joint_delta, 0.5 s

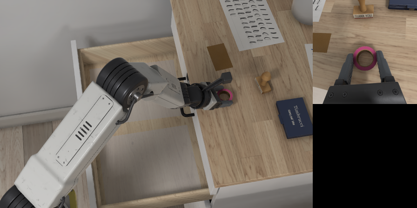R joints 53 54 99 -143 29 -20, 420 -511 292, 21 -77 -60, -97 -26 0, 42. Camera -201 -191 1517, 45 -9 -89, -17 -98 1

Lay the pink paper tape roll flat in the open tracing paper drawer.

R494456531526491477490
